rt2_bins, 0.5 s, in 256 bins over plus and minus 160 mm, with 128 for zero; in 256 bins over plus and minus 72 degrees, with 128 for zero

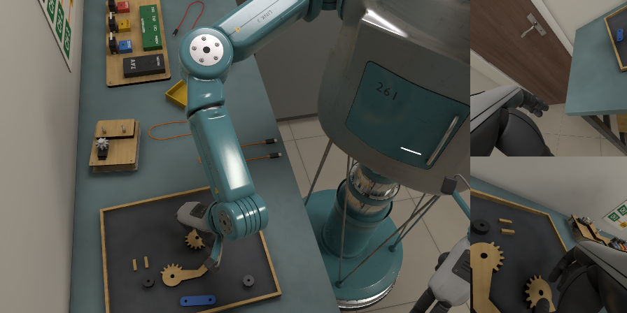R 510 -218 25, 0 0 -100, 1 -100 0, 17, tips 17 23 106, 17 67 108, 6 43 74. L 393 194 150, 0 0 -100, -100 0 0, 96, tips 15 12 123, 21 -106 124, 4 -106 125. Base. Camera 742 67 814, -46 -36 -81, -62 79 0

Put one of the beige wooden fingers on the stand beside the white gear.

0 128 128 116 128 127 128 222 128 131 128 128 127 128 128 128 128 128 128 128 128 128 128 0 128 128 128 128 128 128 128 128 128 128 128 128
